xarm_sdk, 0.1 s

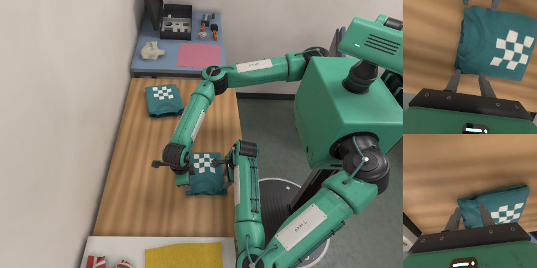R 568 98 57, -20 -7 -98, 6 -100 6, 44. L 414 84 54, 21 -3 -98, 5 -100 4, 44. Base. Camera 570 647 999, -5 -65 -76, -100 2 5
right.set_servo_cartesian([568.1, 98.0, 56.9, 176.3, 11.9, 2.8])
right.set_gripper_position(343)
left.set_servo_cartesian([413.5, 83.5, 54.2, 177.7, -11.9, 3.3])
left.set_gripper_position(343)
base.move(0.0, 0.0, 0.0)

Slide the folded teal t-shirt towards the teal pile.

right.set_servo_cartesian([571.0, 96.1, 44.3, 176.3, 11.9, 2.8])
left.set_servo_cartesian([412.4, 83.5, 41.9, 177.2, -11.8, 3.5])
base.move(0.0, -0.1, 0.0)
